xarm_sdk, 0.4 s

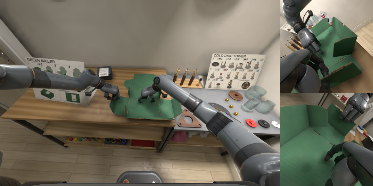R 591 -44 815, -1 2 -100, 5 100 2, 42, tips 17 6 118, 27 86 120, 6 44 75, -13 40 66. L 562 171 874, 1 -1 -100, -10 100 -2, 0, tips 17 -32 108, 24 -47 107, 6 -45 69, -13 -41 60. Base. Head 0 49. Camera 125 1 1434, 66 0 -75, 0 -100 0
right.set_servo_cartesian([591.1, -43.7, 814.7, 178.8, -0.4, 177.0])
right.set_gripper_position(373)
right.move_thumb(17.0, 6.5, 118.0)
right.move_index(27.3, 86.2, 120.0)
right.move_middle(5.6, 43.9, 75.1)
right.move_ring(-13.1, 40.2, 66.4)
left.set_servo_cartesian([561.7, 170.7, 873.9, -179.1, 0.6, -174.4])
left.set_gripper_position(0)
left.move_thumb(16.9, -31.9, 107.7)
left.move_index(23.9, -46.6, 107.2)
left.move_middle(5.6, -45.1, 68.8)
left.move_ring(-13.3, -40.6, 59.9)
base.move(0.0, 0.0, 0.0)
head.move(0.0, 48.7)

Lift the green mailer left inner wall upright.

right.set_servo_cartesian([585.3, -44.8, 796.5, 177.0, -1.4, 176.6])
right.set_gripper_position(394)
right.move_thumb(22.9, 4.2, 120.1)
right.move_index(27.2, 86.2, 120.0)
right.move_middle(5.6, 43.4, 75.2)
right.move_ring(-13.3, 40.5, 66.4)
left.set_servo_cartesian([560.2, 106.4, 904.3, -191.7, 0.1, -176.5])
left.set_gripper_position(5)
left.move_thumb(18.3, -43.7, 102.5)
left.move_index(23.8, -40.7, 103.0)
left.move_middle(5.6, -45.6, 65.6)
left.move_ring(-13.4, -42.4, 56.2)
